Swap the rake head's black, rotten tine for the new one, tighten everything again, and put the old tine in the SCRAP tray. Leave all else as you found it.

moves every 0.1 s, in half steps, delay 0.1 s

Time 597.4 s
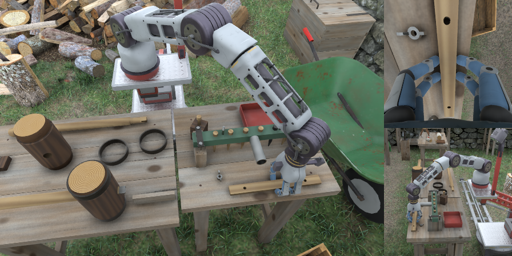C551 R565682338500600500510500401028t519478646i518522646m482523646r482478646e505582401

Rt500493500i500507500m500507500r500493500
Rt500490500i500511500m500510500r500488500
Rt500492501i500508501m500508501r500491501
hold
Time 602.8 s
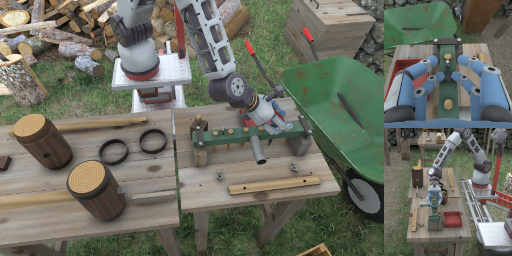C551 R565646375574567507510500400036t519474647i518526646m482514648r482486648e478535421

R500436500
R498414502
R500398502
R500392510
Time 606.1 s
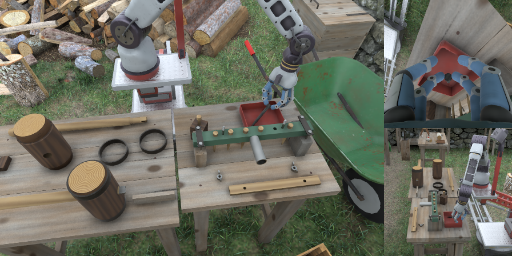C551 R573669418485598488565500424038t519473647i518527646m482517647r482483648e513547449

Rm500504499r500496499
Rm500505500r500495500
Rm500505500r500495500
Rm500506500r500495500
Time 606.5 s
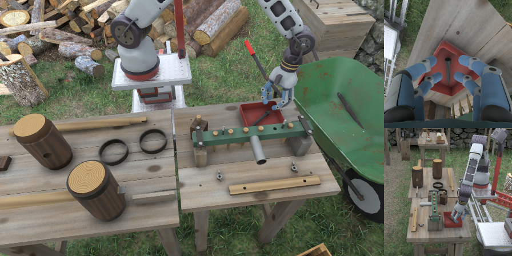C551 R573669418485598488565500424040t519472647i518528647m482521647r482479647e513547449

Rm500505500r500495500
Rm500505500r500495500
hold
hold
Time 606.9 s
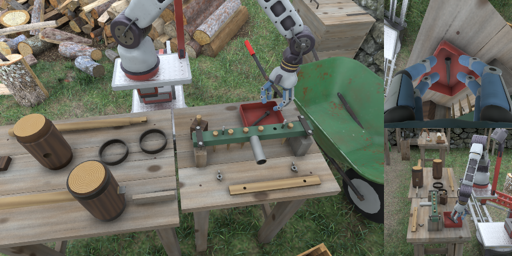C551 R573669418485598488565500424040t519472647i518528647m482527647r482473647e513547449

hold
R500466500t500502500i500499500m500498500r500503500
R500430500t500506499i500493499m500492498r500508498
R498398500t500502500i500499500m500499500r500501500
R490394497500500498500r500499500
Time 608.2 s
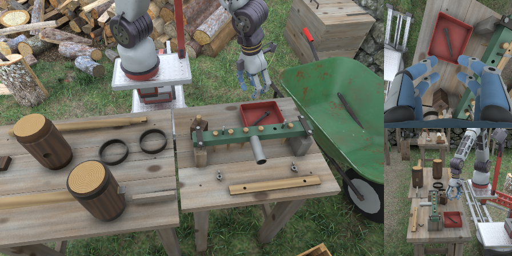C551 R543641406527596497540486410036t519474647i518526646m482526647r482474647e466517451

R399500461516520464500
R397502460518520462500
R395502458522520461500
R395500458522520459500
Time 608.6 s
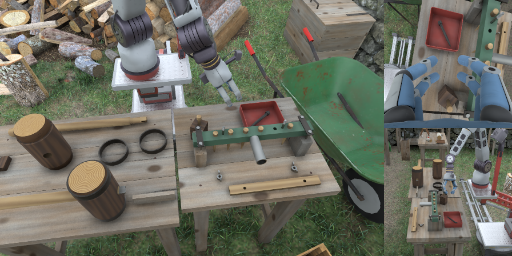C551 R522641398551586503523489403036t519474647i518526646m482526647r482474647e453515447

R405502461519516464500
R420502468516512472500
R449502478511508481500
hold
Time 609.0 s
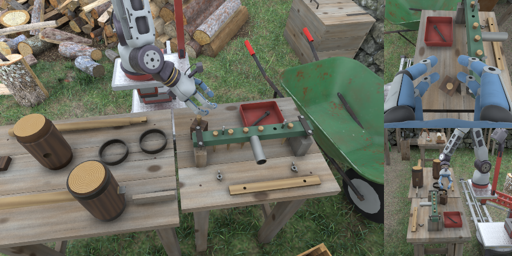C551 R504641390570571507510499401036t519474647i518526646m482526647r482474647e446518437

hold
R502500500
hold
R500506500
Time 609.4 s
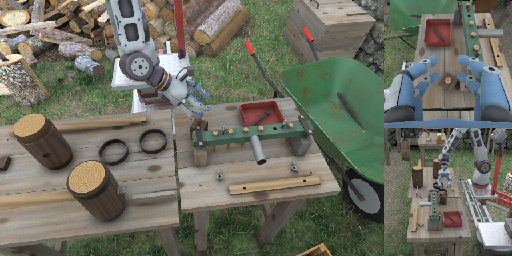C551 R502641390572569507510500400036t519474647i518526646m482526647r482474647e445518436

R500532500
R498554498
R498558498
R498542500
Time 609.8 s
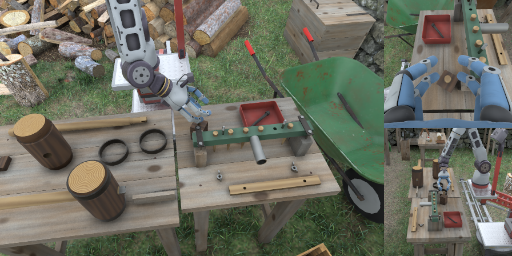C551 R502649389572569507510500400036t519474647i518526646m482526647r482474647e447522428

R500524502
hold
R500504500
hold
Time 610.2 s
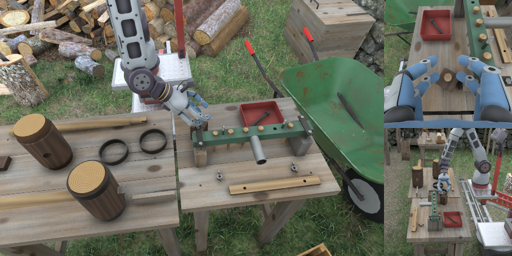C551 R502652390572570506510499400036t519474647i518526646m482524646r482474647e448523426

Rm500500501r500504501
Rm500499500
hold
Rr500505500
Rr500505500
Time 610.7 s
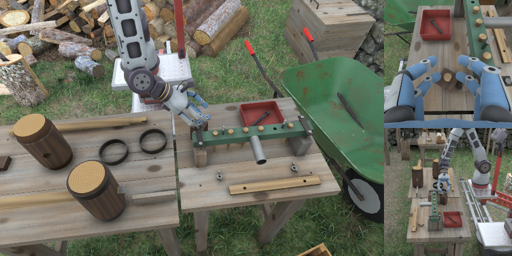C551 R502652389571570506510499400036t519474647i518526646m482523646r482478648e448523426

Rr500505500
Rr500505500
Rr500506499
Rr500506499
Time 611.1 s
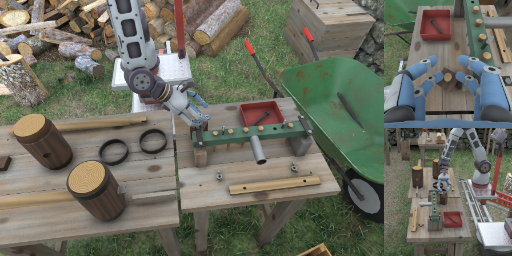C551 R502652389571570506510499400036t519474647i518526646m482523646r482484647e448523426

Rr500506499
Rr500506499
Rr500506499
Rr500507498
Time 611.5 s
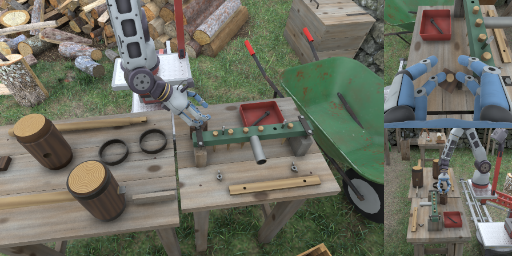C551 R502652390571570506510499400036t519474647i518526646m482523646r482489647e448523426

Rr500507497
Rr500508497
Rr500508496
Rr500508497
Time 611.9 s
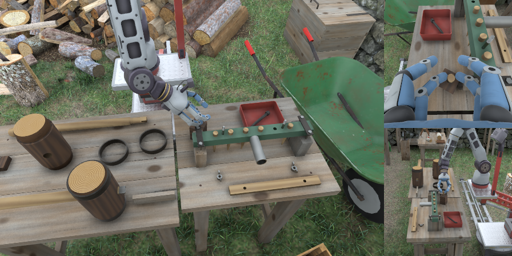C551 R502652390571570506510499400036t519474647i518526646m482522646r482492646e448523426

hold
hold
R501488496r500506498
R501472496r500506499
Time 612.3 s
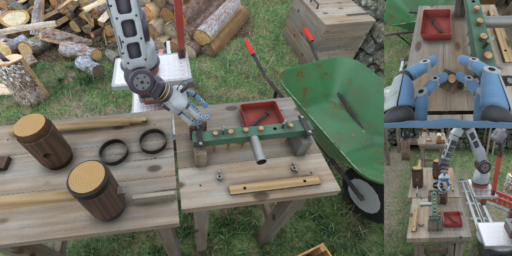C551 R502652390571570507509500400036t519474647i518526646m482523646r482494645e447523427

R500452498
R500436500m500499500r500499501
R500416502r500496501
R500400502
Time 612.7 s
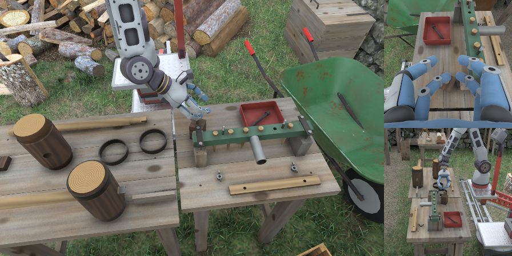C551 R502639389572569507509500400036t519474647i518526646m482523646r482497645e445517438

R502392500
R510392498
R534404491r500499500
R559420487
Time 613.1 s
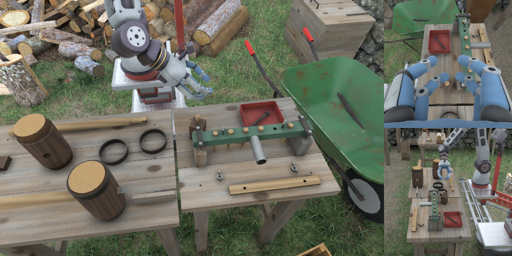C551 R505617389572570506509499400036t519474647i518526646m482522646r482494645e442512455

R582452478
R597476476
R607496472
R607500474
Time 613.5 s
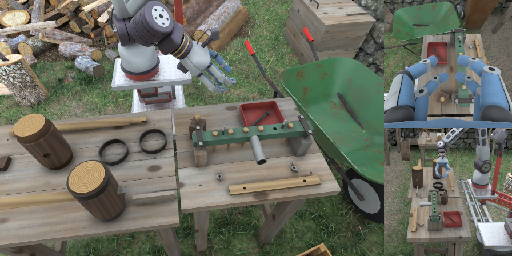C551 R524611384571570507510500400036t519474647i518526646m482522646r482494645e447513452

R607504472
R607504474
R607504472
R607504474
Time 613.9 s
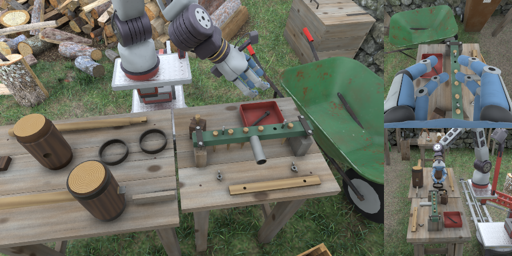C551 R546612379571570507510500400036t519474647i518526646m482522646r482494645e457517443

R603510473
R593518475
R561532483
R527540494
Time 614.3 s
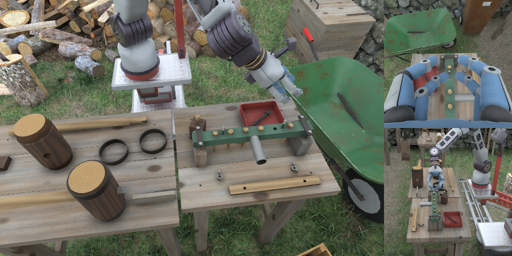C551 R564615375571570507510500400036t519474647i518526646m482522646r482494645e468523435

R506530499
hold
hold
R498500500
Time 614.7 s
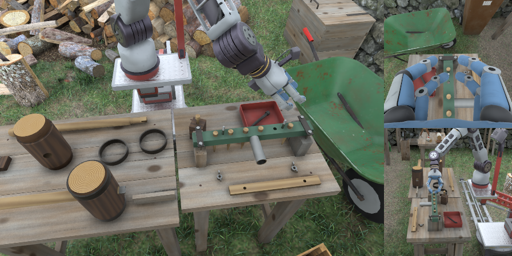C551 R565619375572569507510500400036t519474647i518526646m482522646r482494645e470525433

R494502501t500503500i500497500m500501500r500483501
R473510506502502502500
R445518514501506504500i500498500
R420526520501508504500
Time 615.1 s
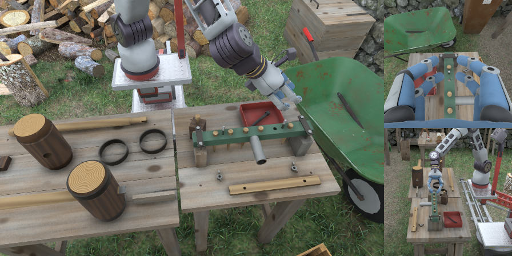C551 R560621376571570506508501400031t519476647i518524646m482523646r482479646e467523435

R407530525499508504500
R401536526499508506500
R401536526501510506500
R401534526501510506500
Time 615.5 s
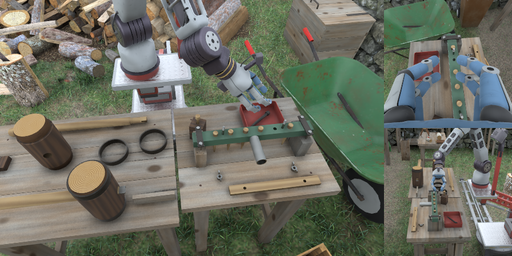C551 R540628380569572501501500400031t519477647i518524646m482523646r482477646e458519440

R401534526501508506500
R401534526499508506500
R401536524499510506500
R403534526501510504500
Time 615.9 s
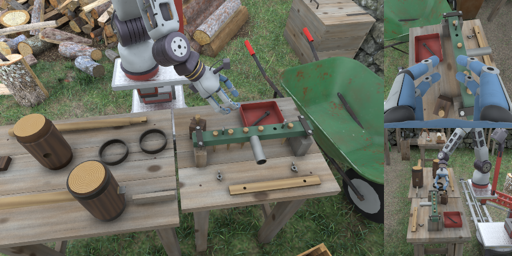C551 R519635385567575496495500400031t519477647i518524646m482523646r482477646e451516444

R407532525501508504500
R422526521499508504500
R441520515499506504500
R467514507
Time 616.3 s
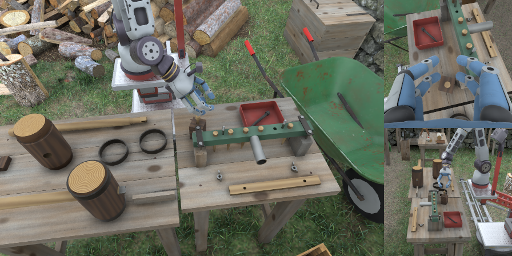C551 R503640389565576493489500401031t519477647i518524646m482523646r482477646e446515446

hold
hold
hold
R502528500
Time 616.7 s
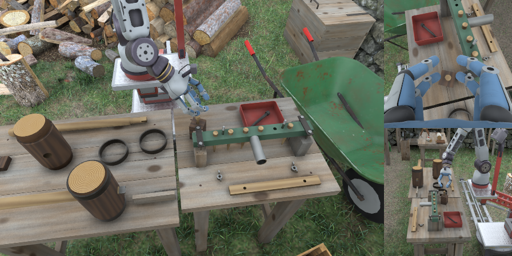C551 R501641390564576493489500401031t519477647i518524646m482523646r482477646e445515446

R502554502
R500560500
R500544502
R500526500
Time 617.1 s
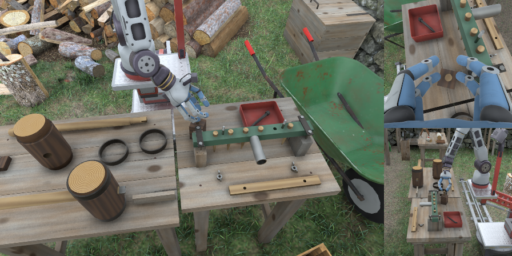C551 R501651390564576493489500401031t519477647i518524646m482523646r482477646e448518436

hold
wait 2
Rm500496501r500504501
hold
hold
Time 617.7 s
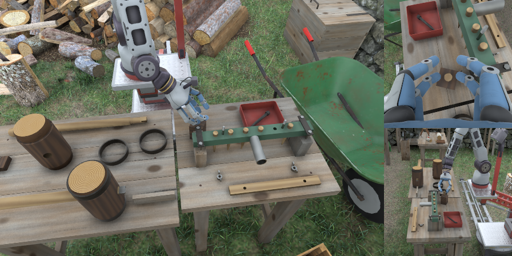C551 R501652390564576493489500401031t519477647i518524646m482522647r482478647e449519435

Rm500495500r500504500
Rm500495500r500505500
Rm500495500r500505500
Rm500494500r500505500
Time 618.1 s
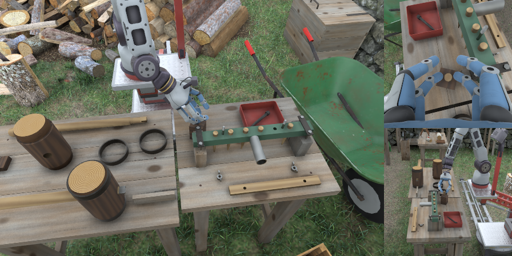C551 R501652390564576493489500401031t519477647i518524646m482517647r482483647e449519435

Rm500494499r500506499
Rm500493499r500507499
Rm500493498r500507498
hold
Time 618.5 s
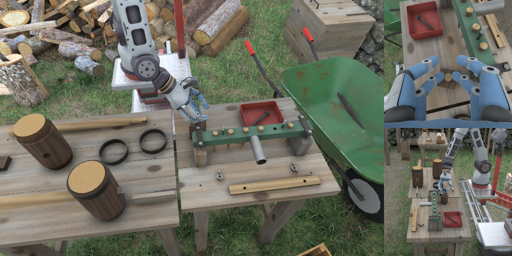C551 R501652390564576493489500401031t519477647i518524646m482514648r482486648e449519435

hold
R500486500
R500470500
R500452500
R500438500
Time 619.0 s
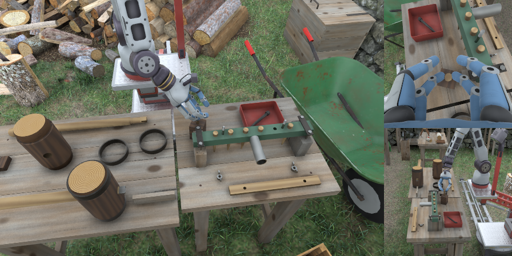C551 R501647390564576493489500401031t519477647i518524646m482514648r482486648e447517440

R500416500500500502500
R500400500
R502392500
R510394498
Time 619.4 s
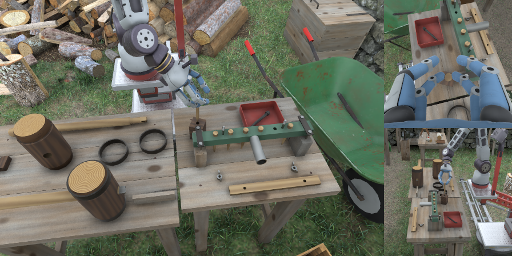C551 R502628390564577493489500401031t519477647i518524646m482514648r482486648e442512458

R534404491500498500500
R561422485500494500500
R586454479500490498500
R601480475500490498500
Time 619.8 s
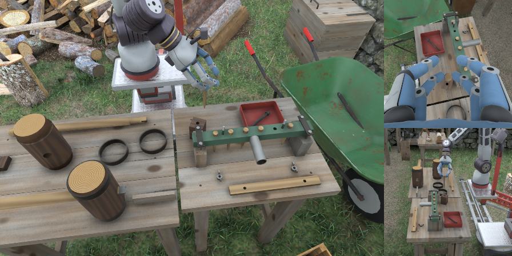C551 R513611387564577495493499400031t519477647i518524646m482514648r482486648e441511464

R607498472500490498500
R609500472498490498500
R607502472498490498500
R607502474498490498500
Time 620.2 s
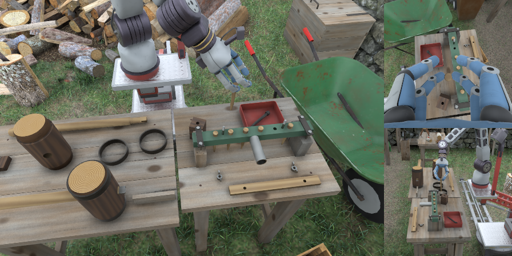C551 R535611382564577499500499400031t519477647i518524646m482514648r482486648e451514452

R607504472498490498500
R607504472498490498500
R603508473498492498500
R595516476498492498500
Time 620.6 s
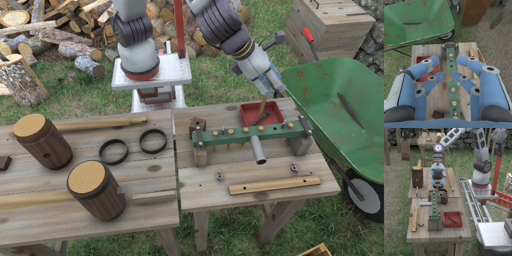C551 R557612377565576503507498400031t519477647i518524646m482514648r482486648e464520441

R563532483498494498500
R529540492
R506528499
hold
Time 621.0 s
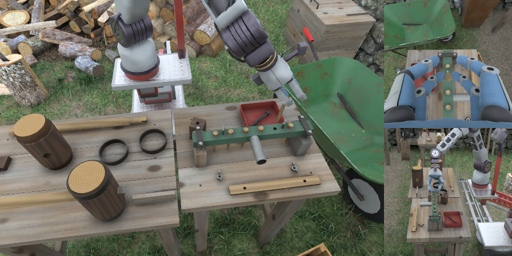C551 R566619375565576505510498400031t519477647i518524646m482514648r482486648e471524435

hold
hold
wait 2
R500518500
R500538500
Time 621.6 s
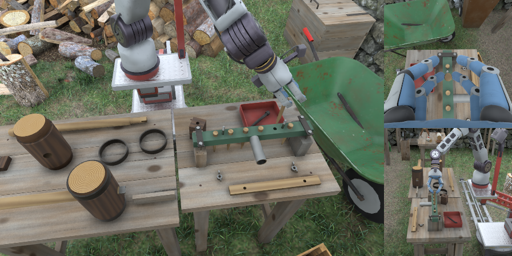C551 R565620375565576504509497400031t519477647i518524646m482514648r482486648e471524435

R502548500
R502544500
R500544500
R500550500
